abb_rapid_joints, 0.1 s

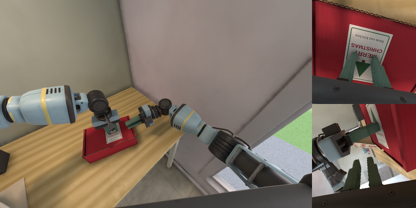R joints 72 10 -56 64 125 -70 14, 486 95 150, -35 92 -15, -9 -19 -98, 14. L joints 115 37 -111 99 90 -71 -99, 499 191 94, 1 0 -100, -33 94 0, 29. Torso joints 453. Base. Camera 168 -8 574, 73 -7 -68, -10 -100 0
T_ROB_R: MoveAbsJ [71.5,10.1,-56.4,64.4,124.9,-69.7,13.8], vmax, fine, tool0;
T_ROB_R: g_MoveTo 14.4;
T_ROB_L: MoveAbsJ [115.3,37.2,-111.2,98.9,90.3,-70.9,-99.5], vmax, fine, tool0;
T_ROB_L: g_MoveTo 29.3;
Set_torso [453.1];
Set_base [0.0,0.0,0.0];

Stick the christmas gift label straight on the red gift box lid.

T_ROB_R: MoveAbsJ [71.6,10.2,-56.4,64.8,124.8,-69.5,14.0], vmax, fine, tool0;
T_ROB_L: MoveAbsJ [116.9,37.5,-111.9,100.2,91.6,-70.9,-99.0], vmax, fine, tool0;
T_ROB_L: g_MoveTo 29.1;
Set_base [0.1,0.1,0.0];
